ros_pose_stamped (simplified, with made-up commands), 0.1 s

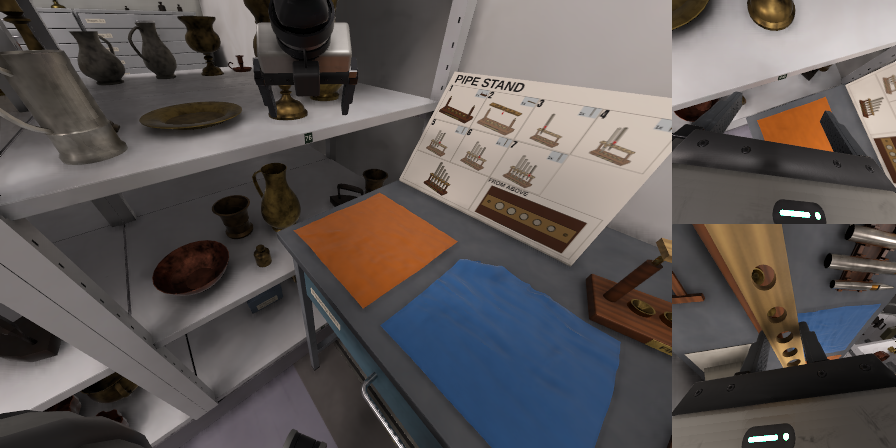R 427 -450 966, -4 36 -93, -93 32 17, 41. L 517 198 1090, 58 25 -78, 39 -92 0, 110. Base. Camera 121 26 1193, 73 23 -64, 30 -95 0
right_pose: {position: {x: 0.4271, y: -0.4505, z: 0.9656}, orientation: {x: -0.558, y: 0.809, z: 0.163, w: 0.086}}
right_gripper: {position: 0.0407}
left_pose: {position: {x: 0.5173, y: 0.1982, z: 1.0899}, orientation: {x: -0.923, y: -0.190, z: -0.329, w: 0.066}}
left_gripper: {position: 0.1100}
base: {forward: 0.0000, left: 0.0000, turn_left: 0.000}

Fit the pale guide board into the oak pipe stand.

right_pose: {position: {x: 0.4387, y: -0.4539, z: 0.9637}, orientation: {x: -0.561, y: 0.807, z: 0.163, w: 0.086}}
right_gripper: {position: 0.0350}
left_pose: {position: {x: 0.5172, y: 0.1982, z: 1.0901}, orientation: {x: -0.923, y: -0.190, z: -0.329, w: 0.066}}
base: {forward: -0.0003, left: 0.0001, turn_left: 0.000}
